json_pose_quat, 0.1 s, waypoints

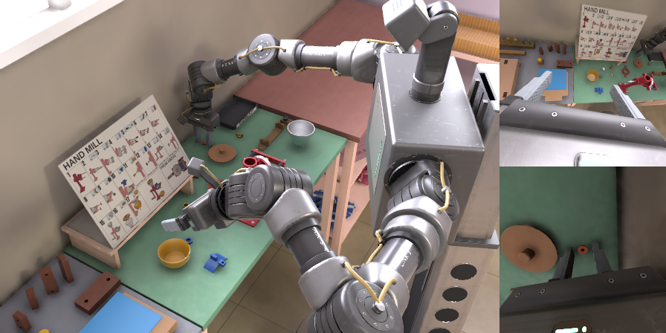R 632 -470 696, 0 0 -100, 91 -42 0, 34. L 511 272 1116, 60 -45 -66, -60 -80 0, 110. Base. Camera 318 1047 1908, 8 -75 -65, -99 -10 0
{"right": {"position": [0.632, -0.470, 0.696], "rotation": [0.000, -0.842, -0.539, -0.001], "gripper": 0.034}, "left": {"position": [0.511, 0.272, 1.116], "rotation": [0.131, 0.863, -0.290, 0.393], "gripper": 0.110}, "base": [0.000, 0.000, 0.000]}

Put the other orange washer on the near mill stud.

{"right": {"rotation": [0.000, -0.844, -0.536, -0.001], "gripper": 0.007}, "left": {"position": [0.510, 0.272, 1.116]}, "base": [0.000, 0.000, 0.001]}
